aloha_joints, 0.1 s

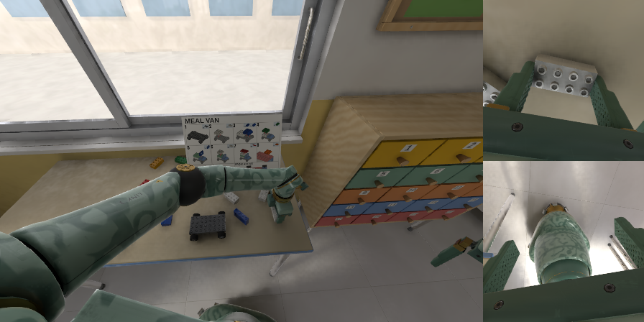R joints 107 97 -107 126 -128 110 -137, 295 -440 201, -16 1 -99, -76 -64 12, 110. L joints 71 -5 -93 58 -140 89 -30, 482 -60 20, 1 -1 -100, -94 -33 0, 62. Torso joints 297. Base. Camera 161 16 614, 68 14 -72, 20 -98 0
[1.246, -0.084, -1.628, 1.020, -2.438, 1.551, -0.520, 0.57, 1.865, 1.702, -1.873, 2.199, -2.226, 1.927, -2.383, 1.00, 0.297, 0.000, 0.000, 0.000]

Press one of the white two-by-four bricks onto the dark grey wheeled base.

[1.248, -0.077, -1.620, 1.035, -2.446, 1.565, -0.525, 0.50, 1.864, 1.700, -1.875, 2.197, -2.225, 1.924, -2.381, 1.00, 0.298, 0.000, 0.000, 0.000]
